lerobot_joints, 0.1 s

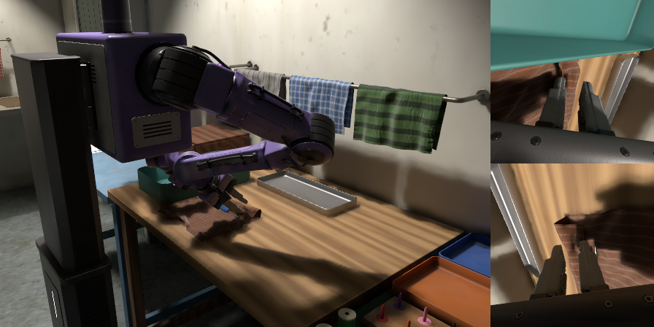R joints 64 26 56 129 -138 -122 72, 329 -63 47, 73 0 -68, -68 0 -73, 20. L joints 46 43 69 133 -158 -112 51, 326 101 48, 73 -1 -69, 68 -1 73, 21. Torso joints 822. Base. Camera -330 -939 536, 58 75 -32, 79 -62 -1
{"right_j1.pos": 63.6, "right_j2.pos": 26.0, "right_j3.pos": 55.7, "right_j4.pos": 128.6, "right_j5.pos": -137.9, "right_j6.pos": -121.7, "right_j7.pos": 72.3, "right_grip.pos": 22, "left_j1.pos": 45.9, "left_j2.pos": 43.2, "left_j3.pos": 69.2, "left_j4.pos": 133.4, "left_j5.pos": -158.4, "left_j6.pos": -112.1, "left_j7.pos": 50.9, "left_grip.pos": 22, "t1.pos": 821.9, "forward.pos": 0.0, "left.pos": 0.0, "turn_left.pos": 0.0}

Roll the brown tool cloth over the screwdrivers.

{"right_j1.pos": 64.0, "right_j2.pos": 26.8, "right_j3.pos": 57.3, "right_j4.pos": 130.2, "right_j5.pos": -134.6, "right_j6.pos": -120.6, "right_j7.pos": 71.0, "right_grip.pos": 22, "left_j1.pos": 46.9, "left_j2.pos": 43.7, "left_j3.pos": 69.8, "left_j4.pos": 135.3, "left_j5.pos": -153.6, "left_j6.pos": -112.4, "left_j7.pos": 50.3, "left_grip.pos": 22, "t1.pos": 822.4, "forward.pos": -0.1, "left.pos": 0.0, "turn_left.pos": 0.0}
